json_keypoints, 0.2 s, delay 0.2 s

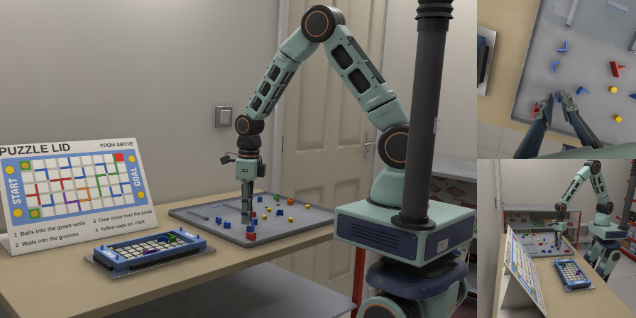R 452 114 53, 0 -1 -100, 55 -83 1, 18. Base. Camera -516 1041 459, 73 -67 -17, -67 -74 3
{"arm": {"points": [451.3, 114.7, 173.0, 441.1, 129.3, 52.8, 462.2, 97.7, 53.2]}, "base": [0.0, 0.0, 0.000]}

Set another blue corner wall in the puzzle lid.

{"arm": {"points": [448.6, 113.4, 165.3, 438.5, 127.9, 45.1, 459.6, 96.3, 45.6]}, "base": [-0.2, -0.1, 0.000]}
